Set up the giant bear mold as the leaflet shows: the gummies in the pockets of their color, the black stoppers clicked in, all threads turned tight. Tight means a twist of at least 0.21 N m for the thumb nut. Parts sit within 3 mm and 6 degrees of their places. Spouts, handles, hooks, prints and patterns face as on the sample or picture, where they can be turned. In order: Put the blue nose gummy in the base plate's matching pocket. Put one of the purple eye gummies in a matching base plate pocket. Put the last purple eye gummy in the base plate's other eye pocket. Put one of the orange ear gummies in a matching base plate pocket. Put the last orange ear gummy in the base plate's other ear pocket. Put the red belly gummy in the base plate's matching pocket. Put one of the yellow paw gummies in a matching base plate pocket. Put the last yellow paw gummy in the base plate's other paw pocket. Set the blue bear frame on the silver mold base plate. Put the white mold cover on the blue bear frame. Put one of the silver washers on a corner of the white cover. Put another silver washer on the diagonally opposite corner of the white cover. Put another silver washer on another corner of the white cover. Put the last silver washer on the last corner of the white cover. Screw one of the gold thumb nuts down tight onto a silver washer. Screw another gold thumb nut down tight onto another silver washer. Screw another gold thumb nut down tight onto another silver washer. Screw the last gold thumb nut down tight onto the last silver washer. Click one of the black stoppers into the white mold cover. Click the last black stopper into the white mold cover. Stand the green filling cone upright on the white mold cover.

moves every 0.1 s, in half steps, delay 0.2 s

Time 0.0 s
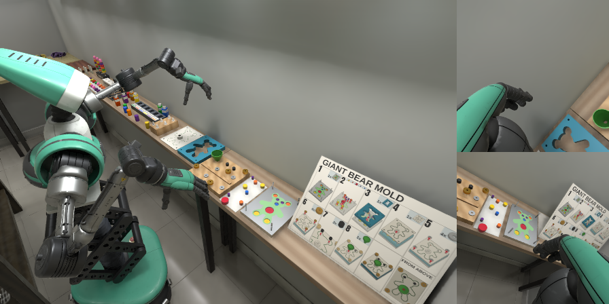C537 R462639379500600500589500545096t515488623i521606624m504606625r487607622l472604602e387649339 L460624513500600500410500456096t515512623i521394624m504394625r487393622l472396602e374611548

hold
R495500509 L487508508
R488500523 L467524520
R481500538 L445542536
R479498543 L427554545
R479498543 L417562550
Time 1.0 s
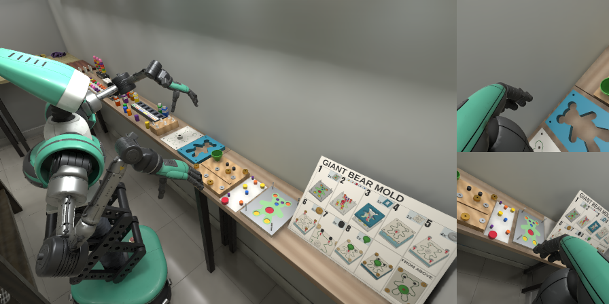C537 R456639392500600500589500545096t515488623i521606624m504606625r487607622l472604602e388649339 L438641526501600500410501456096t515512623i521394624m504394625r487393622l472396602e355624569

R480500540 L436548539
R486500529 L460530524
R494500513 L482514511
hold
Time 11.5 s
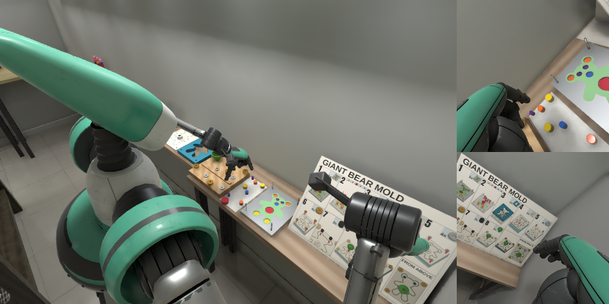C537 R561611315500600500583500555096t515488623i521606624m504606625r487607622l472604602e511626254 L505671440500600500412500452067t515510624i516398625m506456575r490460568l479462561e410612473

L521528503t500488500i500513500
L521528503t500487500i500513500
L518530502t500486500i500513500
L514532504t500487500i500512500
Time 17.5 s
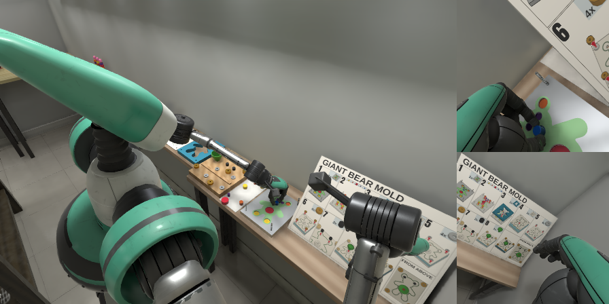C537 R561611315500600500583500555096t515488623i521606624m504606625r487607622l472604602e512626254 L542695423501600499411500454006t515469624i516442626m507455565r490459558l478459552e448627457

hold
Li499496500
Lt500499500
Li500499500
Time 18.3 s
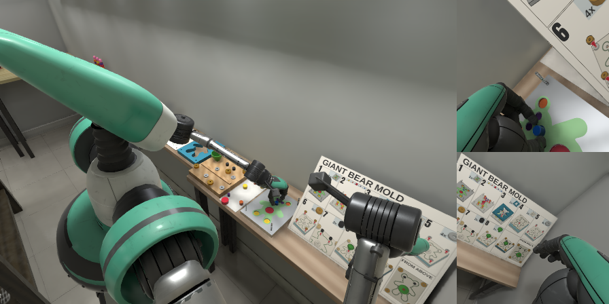C537 R561611315500600500583500555096t515488623i521606624m504606625r487607622l472604602e512626254 L542693423501600499411500454009t515471624i515437625m507455565r490459558l478459552e448626457

L470438559500496500500t500501500i500497500m500500504r500501503e458462537
L460460578500496500500m500501506r500500502l500500503e447466539
L455480591500496500500m500500505r500500502l501501503
L454496592499496501500m500501504r500500502l501501503
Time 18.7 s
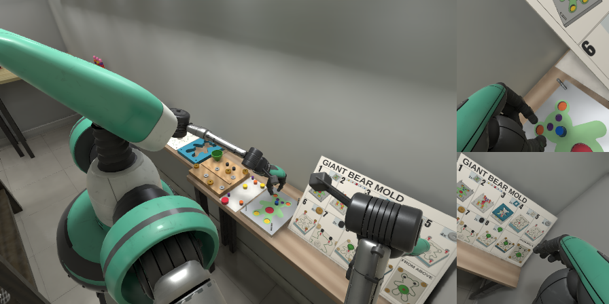C537 R561611315500600500583500555096t515488623i521606624m504606625r487607622l472604602e511626254 L538681431501600499413500451010t516471624i515435625m507456569r490459561l478460556e440619464

L454500592499496501500r500500502
L454508589501496501500r500500502
L457522584501496501500r500500502
L462540574500496500500e455498510
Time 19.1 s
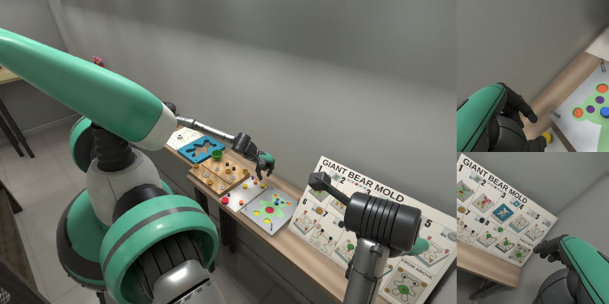C537 R561611315500600500583500555096t515488623i521606624m504606625r487607622l472604602e512626254 L528680450500600499414500449010t515471624i515434625m507457574r490459564l479461559e426617470

L470552556500496500500r500500501
L482556534500496500500r500501501
L494544514
L499524501
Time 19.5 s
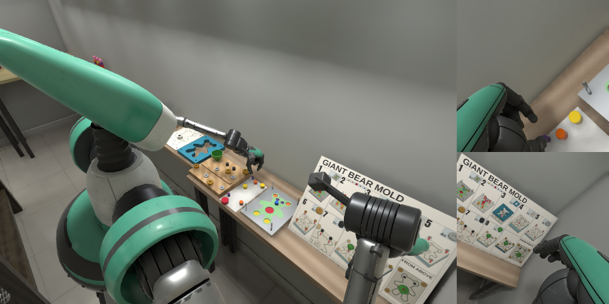C537 R561611315500600500583500555096t515488623i521606624m504606625r487607622l472604602e512626254 L521690464500600499416500446010t515471624i515434625m507457574r490459565l479461559e420619471

hold
hold
hold
L500514500
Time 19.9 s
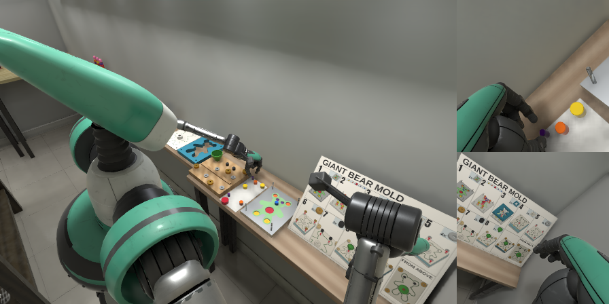C537 R561611315500600500583500555096t515488623i521606624m504606625r487607622l472604602e512626254 L521693464500600499416500446010t515471624i515434625m507457574r490460566l479461559e420620471

L500528500t500498500i500503500
L499526499t500495500i500505500
L500512500i500505500
Lt499496500i500505500
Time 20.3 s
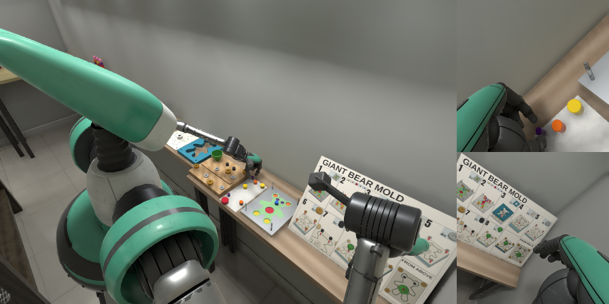C537 R561611315500600500583500555096t515488623i521606624m504606625r487607622l472604602e512626254 L521697464500600499416500446006t516468624i515437626m507457574r490460566l479461559e420622470

Lt499496500i500505500
Lt500496500i501505500
Lt500498500
Lt501496498i501505498
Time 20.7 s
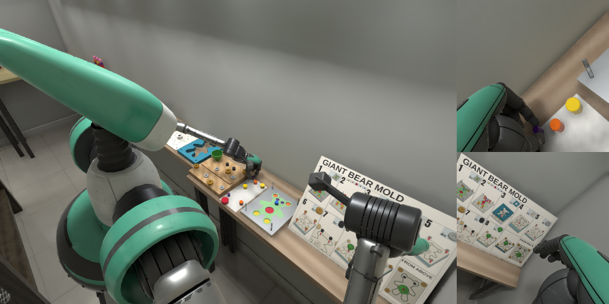C537 R561611315500600500583500555096t515488623i521606624m504606625r487607622l472604602e512626254 L521698464500600499416500446001t515466625i516441626m507457574r490460566l479461559e420622470

Lt501493497i501507497m500500497r500500497l500500497
Ll501500497
L500496500t501492498i501507498m500500497r500500497
L499478499500498500500m500500497r500500497l501499498
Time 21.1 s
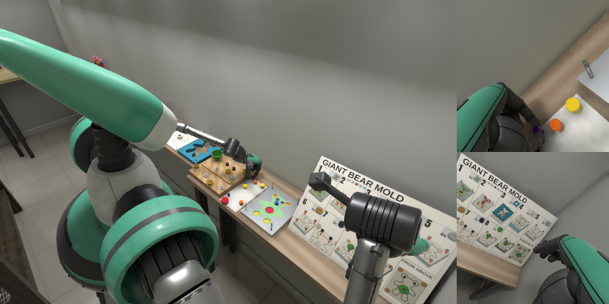C537 R561611315500600500583500555096t515488623i521606624m504606625r487607622l472604602e512626254 L521698464500600499416500446000t515465624i516443625m507457571r490460563l479461557e420622470

L503454495500494500500m500500497l500500498
L514434480500484500500m500500497r500500497l500500498
L528426459500478500500m500500497r500499497l500500498e537482496
L543440435500474500500e566490487
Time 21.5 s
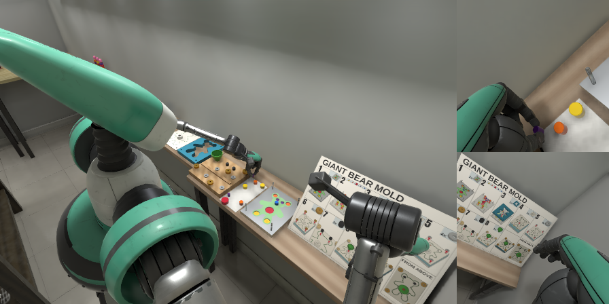C537 R561611315500600500583500555096t515488623i521606624m504606625r487607622l472604602e512626254 L522690463500600499419500442000t515465624i516442626m507457568r490460561l479460555e421620470

L554458422500474500500e585500475
L559482413501474501500i501508498m500499498r500499499l500499499e596512463
L560490411500474500500e598514453
L559500413500474500500
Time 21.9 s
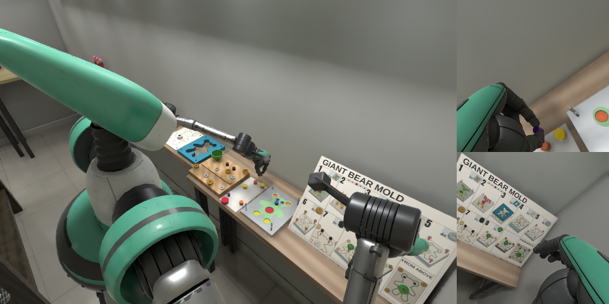C537 R561611315500600500583500555096t515488623i521606624m504606625r487607622l472604602e511626254 L532681448501600499431500428000t515465624i516442626m507456566r490459559l478460553e436619466

L557508417500476500500r500499499
L553526421500476500500
L547542429500474500500
L531552454501478499500
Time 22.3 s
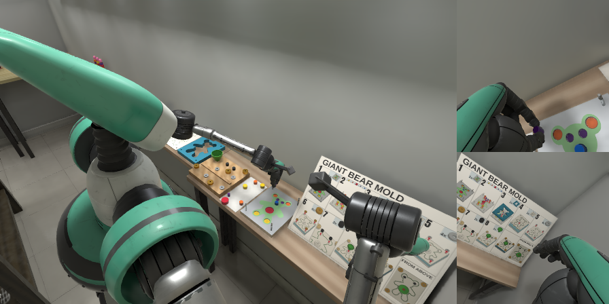C537 R561611315500600500583500555096t515488623i521606624m504606625r487607622l472604602e512626254 L544684429500600499446499416001t515465624i516443626m507456565r490458558l478459553e454624453

L516552475501486499500e528516459
L503534495e511508482
L500512500500498500500
hold
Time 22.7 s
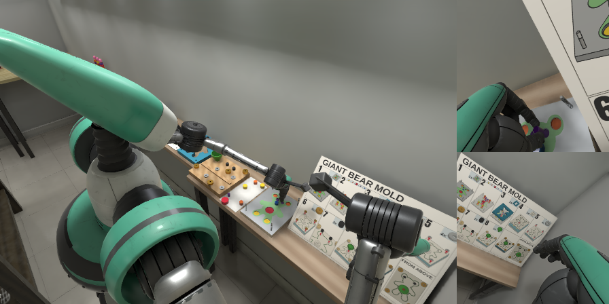C537 R561611315500600500583500555096t515488623i521606624m504606625r487607622l472604602e512626254 L548692424501600500454500411001t515465624i516443626m507456565r490458557l478459553e462628444

hold
hold
L501504499
L503510500
L501512501
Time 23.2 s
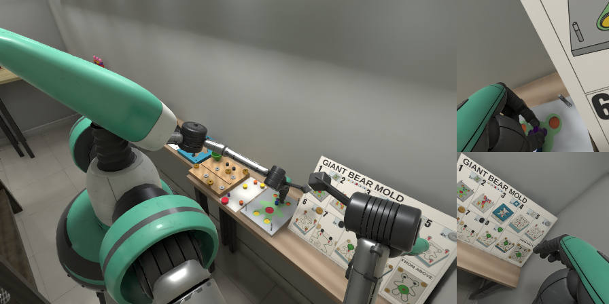C537 R561611315500600500583500555096t515488623i521606624m504606625r487607622l472604602e511626254 L548693424500600499454500411001t515465624i516443626m507456565r490458557l478459553e462628443

L500510500
L500506500
L500504500
hold
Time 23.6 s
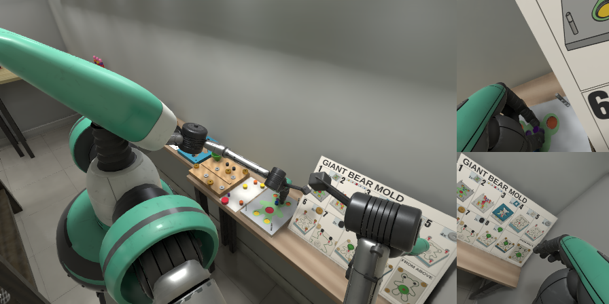C537 R561611315500600500583500555096t515488623i521606624m504606625r487607622l472604602e511626254 L548695424500600499454500411001t515465624i516443626m507456565r490458557l478459553e462629443

hold
Lt500496499i500504499
L499500501t500501500i500501500
Li500499500
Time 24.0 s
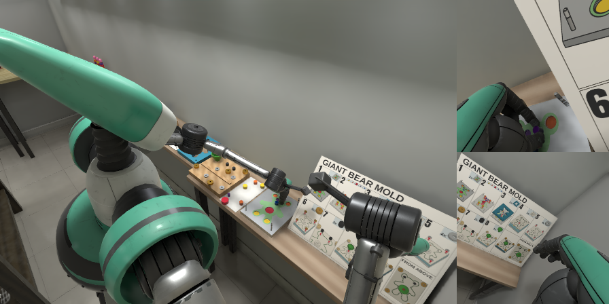C537 R561611315500600500583500555096t515488623i521606624m504606625r487607622l472604602e511626254 L548695424500600499454500411001t515465624i516443626m507456565r490458557l478459553e462629442

Lt500501500i500498500
L500500500t500502500i500497500
Lt500502500i499496500
Lt500503500i499495500
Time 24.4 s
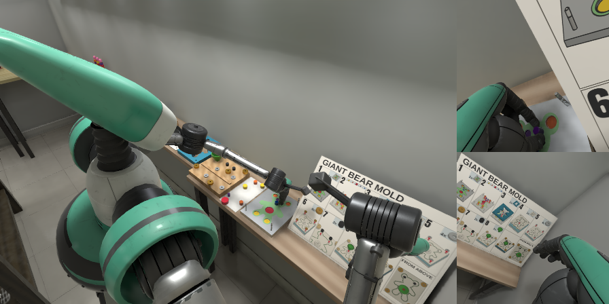C537 R561611315500600500583500555096t515488623i521606624m504606625r487607622l472604602e511626254 L548695424500600499454500411003t515467624i516442626m507456565r490458557l478459553e462629443

Lt500501500
Li499496500
hold
L500486500i500498500
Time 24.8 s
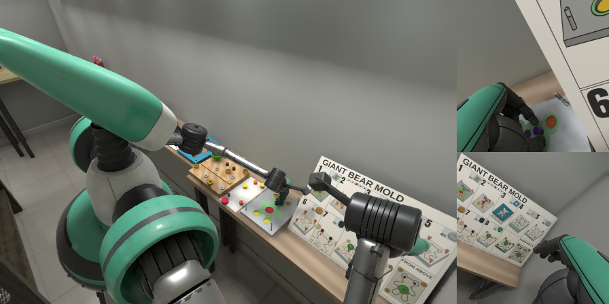C537 R561611315500600500583500555096t515488623i521606624m504606625r487607622l472604602e511626254 L548695424500600499454500411008t515470624i515437626m507456565r490458557l478459553e462629443

L499464499500504500500
L487440503500512500500m500500502r500500502l500500502
L465428509500522500500i500501500m500502504r500501504l501502503
L441434518500530500500t500502500i500499500m500503505l501502503e440466574
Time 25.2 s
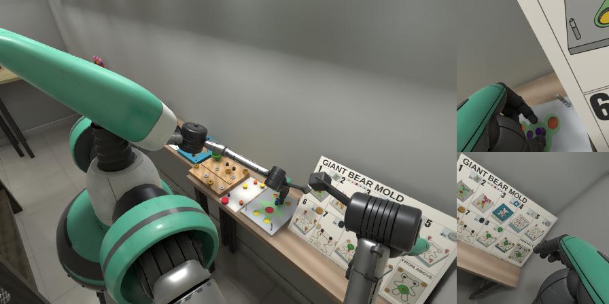C537 R561611315500600500583500555096t515488623i521606624m504606625r487607622l472604602e511626254 L548690424500600499452500412009t515469624i515435626m507456565r490458557l478459553e461627445

L419452521500534500500m500502504l501501503e419470580
L404474524499534501500m499500502r500500502l500501502e403478578
L396488528499534501500m499500502r500500502l500500502e393482569
L394498528499532501500m500500502r500500502l500500502e385482560
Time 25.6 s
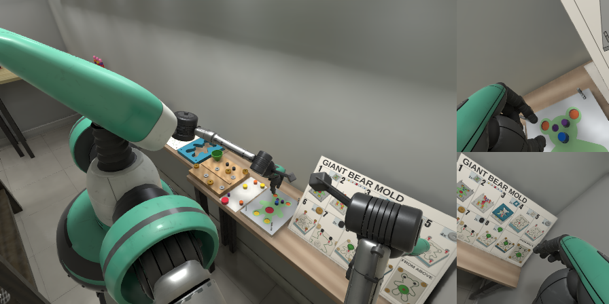C537 R561611315500600500583500555096t515488623i521606624m504606625r487607622l472604602e511626254 L535679428501600500435500424009t515471624i515434626m507458570r490459561l479461556e446621461

L395500526500532500500m500500502r500500502
L395508526499532501500m500499502r500500502l500500502
L398516527500534503500
L407532524500534503500r500501502
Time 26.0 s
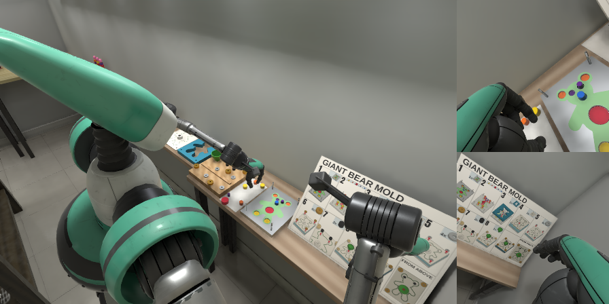C537 R561611315500600500583500555096t515488623i521606624m504606625r487607622l472604602e512626254 L514678433501600500420501440010t515471624i515434626m506458572r490459564l479461558e421618471

L421548519500534500500m500499501
L441560515500530500500m500499501
L465562509500524500500m500499501
L486548505499516501500
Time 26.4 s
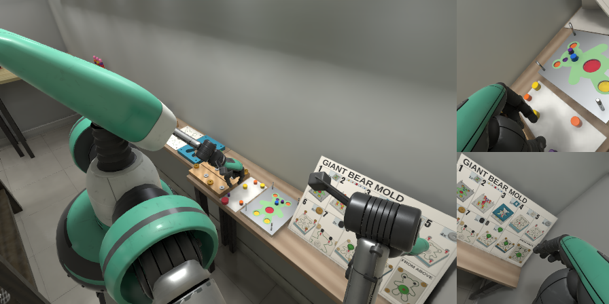C537 R561611315500600500583500555096t515488623i521606624m504606625r487607622l472604602e512626254 L496685438501600500408501461010t515471624i515434626m506457573r490460566l478461560e400616472

L496524501
L500506500
hold
hold
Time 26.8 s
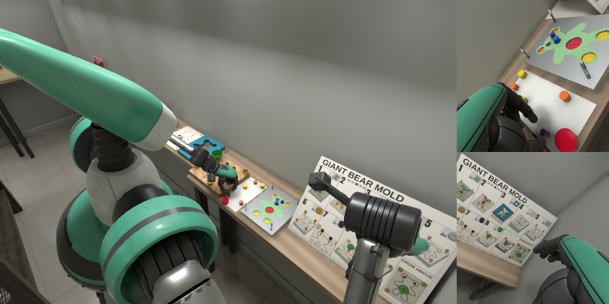C537 R561611315500600500583500555096t515488623i521606624m504606625r487607622l472604602e512626254 L493693439500600499405500470011t515471624i515434626m506457574r490460566l478461560e398617471

L500514500
L500528500t500497500i500504500
L499526499t500495500i500506500
L501512499i500506500
Lt500495500i500507500
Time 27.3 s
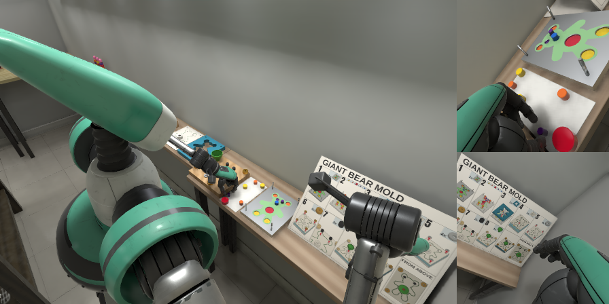C537 R561611315500600500583500555096t515488623i521606624m504606625r487607622l472604602e512626254 L493697439500600499405500469007t515469624i515437626m506457574r490460566l478461560e399618471

L500500500t500495500i501506500
Li501507500
Lt501497499i501505498r500500499
Lt501493497i501509496m500500497r500500497l501499498
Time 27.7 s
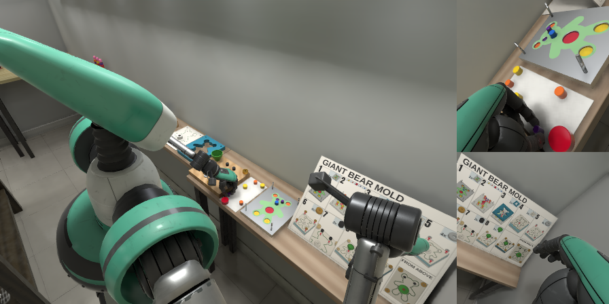C537 R561611315500600500583500555096t515488623i521606624m504606625r487607622l472604602e512626254 L493698438500600499405500469001t515466625i516442627m506457574r490460566l478461560e400618471

Lt501492497i501508496
Lt501489497i502509497m500500497r500500497l501500497
L501496499t501490498m500500497r500500497l500500497e503492503
L504476499m500500497
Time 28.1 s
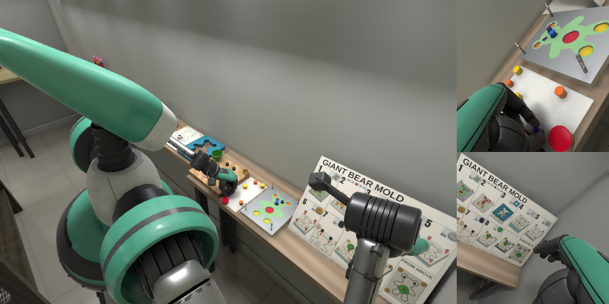C537 R561611315500600500583500555096t515488623i521606624m504606625r487607622l472604602e512626254 L493698439500600499405500469001t515466624i516443625m506456571r490460564l479460558e399618471

L514456495m500500497r500500497l500500498
L549456491500502500500i501510497m500500497r500500497l500499498
L583470482500506500500
L607484479500506500500m500500497r499499498l500499498
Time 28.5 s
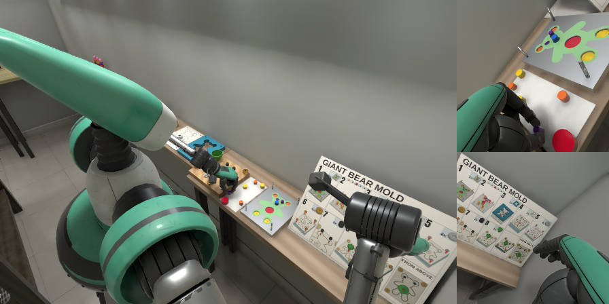C537 R561611315500600500583500555096t515488623i521606624m504606625r487607622l472604602e511626254 L495692438500600499405500469000t515465625i517443626m506456568r491460560l479461555e402616472

L612494478500504500500e608512489
L613498480500504500500
L612498478501506499500m500499499r500498499l500499499
L610498477
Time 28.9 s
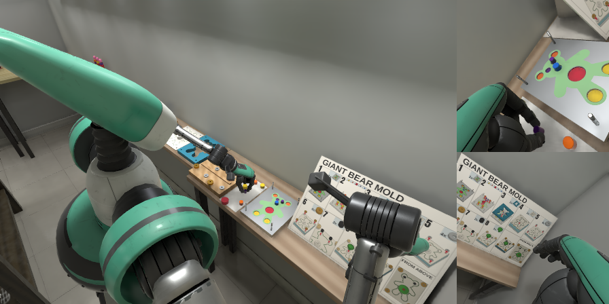C537 R561611315500600500583500555096t515488623i521606624m504606625r487607622l472604602e512626254 L516689434500600499404499473001t515465625i516443626m507456565r490460558l478459553e424619470

L605500479500504497500
L585510484500504497500
L559518491
L529518496500502500500
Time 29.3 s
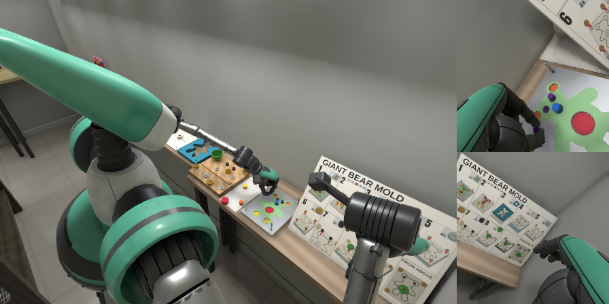C537 R561611315500600500583500555096t515488623i521606624m504606625r487607622l472604602e512626254 L538690429500600499403500476001t515465625i516443626m507455564r490458557l478458552e441622463

L508508500
hold
hold
hold
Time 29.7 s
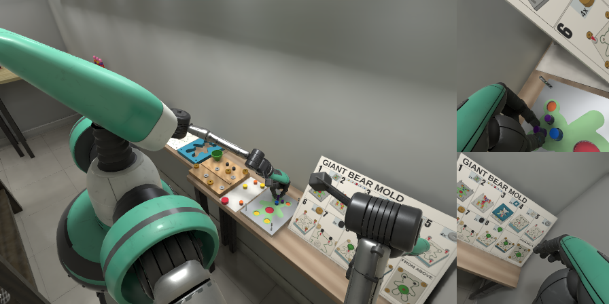C537 R561611315500600500583500555096t515488623i521606624m504606625r487607622l472604602e512626254 L544692428500600499403500478001t515465625i516443626m507455564r490458557l478458552e445623460

hold
L500506500e503496500
L501510501
L501512501
L499512501
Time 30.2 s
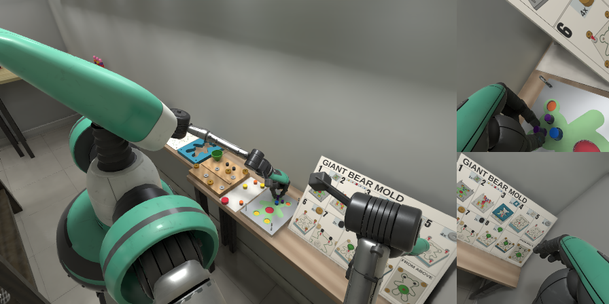C537 R561611315500600500583500555096t515488623i521606624m504606625r487607622l472604602e512626254 L543693428500600499403500478001t515465625i516443626m507455564r490458557l478458552e445623460

L499510501
L500504500
hold
hold
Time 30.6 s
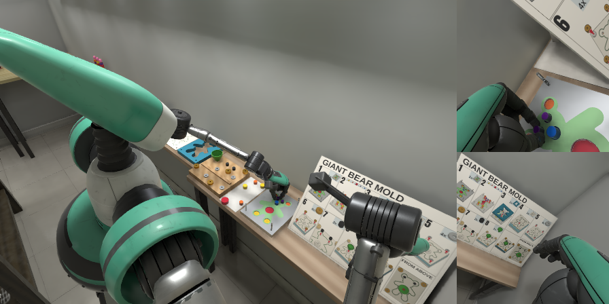C537 R561611315500600500583500555096t515488623i521606624m504606625r487607622l472604602e512626254 L544695429500600499403500478001t515466625i516444626m507455564r490458557l478458552e445623460

Lt501492498i501506498
Lt500497499i500502499
L500500500t500501500i500499500
Li500499500
Lt500502500i500498500
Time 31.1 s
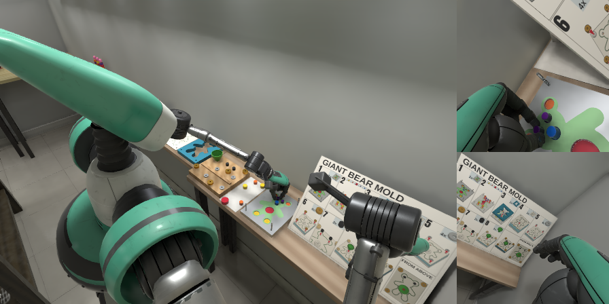C537 R561611315500600500583500555096t515488623i521606624m504606625r487607622l472604602e512626254 L544695428500600499403500478002t515466625i516443626m507455564r490458557l478458552e445623460

Lt500502500i500497500
Lt500505500i499493500m500500502r500501501l500501501
Lt500505499m500501505r500500502l500502504
Li498494499m500500504r500502506l500501503
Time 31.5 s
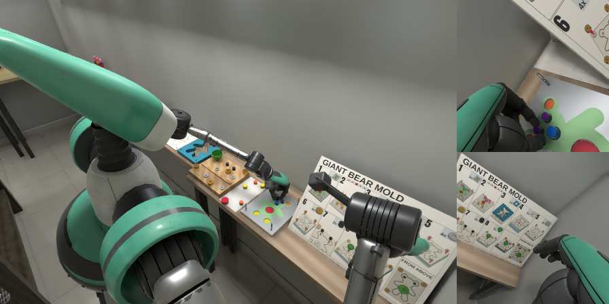C537 R561611315500600500583500555096t515488623i521606624m504606625r487607622l472604602e512626254 L544695429500600499403500478006t515469625i516440626m507455564r490458557l478459552e445623460

Lt500500499m500501506r500501506l501501505
L499496501t500498500i499499500m500501505r500500504l501501504
L499478501t500497500i500502500r500500502
L496456504r500500502
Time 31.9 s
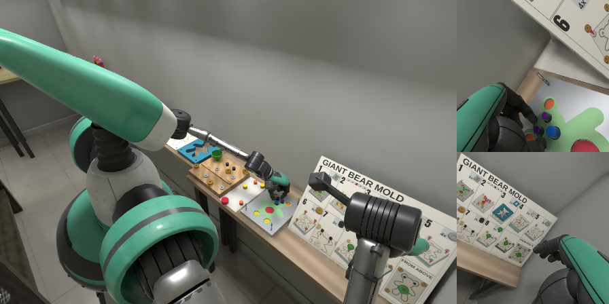C537 R561611315500600500583500555096t515488623i521606624m504606625r487607622l472604602e512626254 L544694429500600499403500478010t515471624i515434625m507457572r490459564l479461558e445623460

L486438520500496500500m499500502l500500501
L472434538t500504500i500497500
L455450561500494500500t500505500i500496500r500500501e444466536
L445472573500494500500e434474534
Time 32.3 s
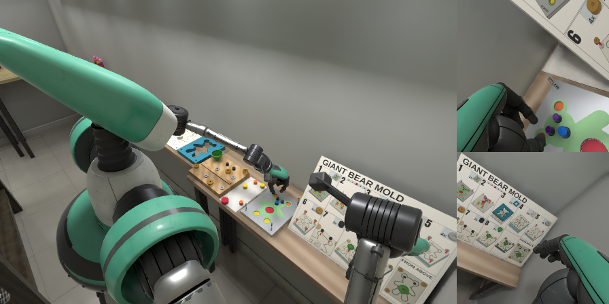C537 R561611315500600500583500555096t515488623i521606624m504606625r487607622l472604602e512626254 L541684432500600499403500476008t515470624i515436625m506457574r490459565l478461559e441619464

L440494580500494500500e427484530
L442510579500496500500e429492523
L448530571500496500500
L456546558499494501500
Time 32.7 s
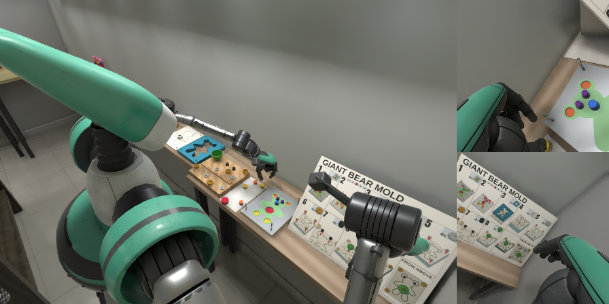C537 R561611315500600500583500555096t515488623i521606624m504606625r487607622l472604602e511626254 L530681448501600500404501472014t515474624i515433625m506457574r490460566l478461559e427615470

L472556538
L488552519
L497532505
L499512501501498499500
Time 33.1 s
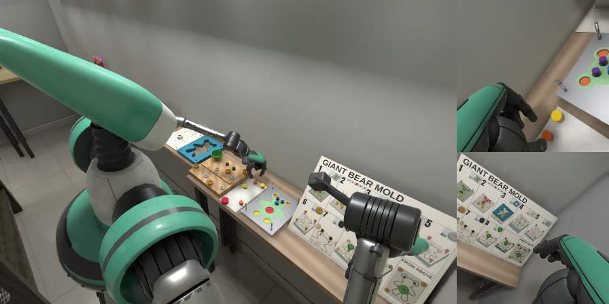C537 R561611315500600500583500555096t515488623i521606624m504606625r487607622l472604602e511626254 L523692457500600499405500470014t515474624i515433625m506457575r490460566l478461559e421618471

hold
hold
hold
hold
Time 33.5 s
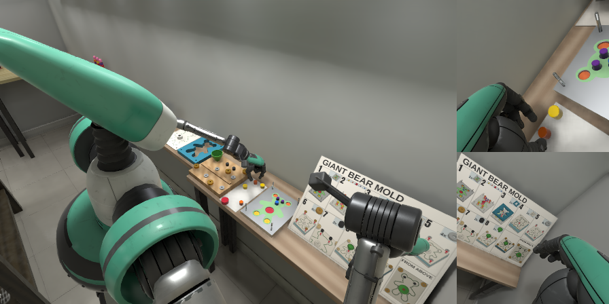C537 R561611315500600500583500555096t515488623i521606624m504606625r487607622l472604602e511626254 L523693457501600499405501469014t515474624i515433625m506457575r490460566l478461559e420619471

L501514499
L501528499t500498500i499502500
L500526500t500495500i500504500
L500512500
Lt500496500i500505500
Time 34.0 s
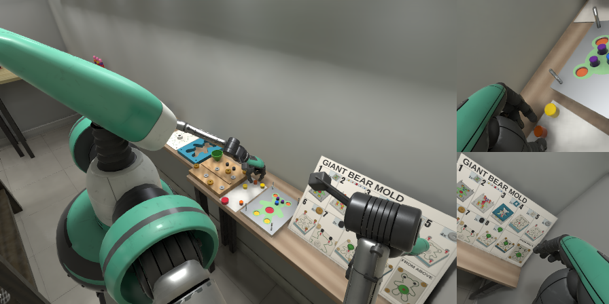C537 R561611315500600500583500555096t515488623i521606624m504606625r487607622l472604602e511626254 L524697457501600499405501469010t515471624i515435625m506457574r490460566l478461559e421620470

Lt500497500i500504500
Lt500497500i500504500
Lt500496500i501505500
Lt500499500i500502500
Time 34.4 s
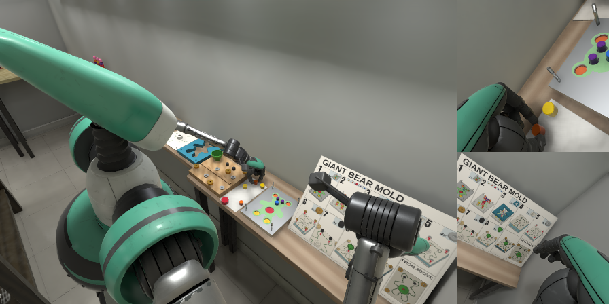C537 R561611315500600500583500555096t515488623i521606624m504606625r487607622l472604602e511626254 L523697456501600499405501469006t515469624i515438626m506457574r490460566l478461559e421621470

Lt501495498i501506498m500500498r500500498l501500499
L499500501t501494498i501507497m501500497r500500497l501500497
L499496501t501491498i501508498
L501472499500498500500m500500497r500500497
